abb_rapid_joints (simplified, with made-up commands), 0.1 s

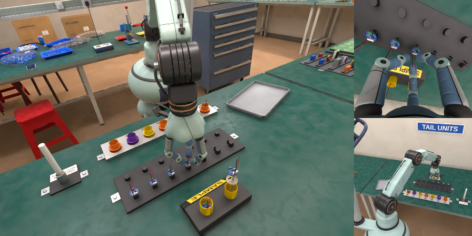R joints 24 44 69 5 57 -104, 550 -254 61, 1 0 -100, 22 98 0, 15, tips 0 -15 146, 14 8 147, -13 8 147. Torso joints 227. Base. Camera 853 -441 439, -72 40 -57, 54 84 -9
MoveAbsJ [24.0,44.3,68.8,4.8,57.5,-103.7], v10, fine, tool0;
g_MoveTo 14.9;
Set_thumb [0.0,-15.4,146.2];
Set_index [13.7,7.7,146.7];
Set_middle [-13.3,7.6,146.7];
Set_torso [226.7];
Set_base [0.0,0.0,0.0];

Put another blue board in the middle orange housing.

MoveAbsJ [24.0,44.2,69.0,4.8,57.4,-103.7], v10, fine, tool0;
g_MoveTo 13.6;
Set_thumb [0.0,-13.5,146.2];
Set_index [11.3,6.6,146.7];
Set_middle [-11.3,6.6,146.7];
Set_base [0.1,0.0,0.0];
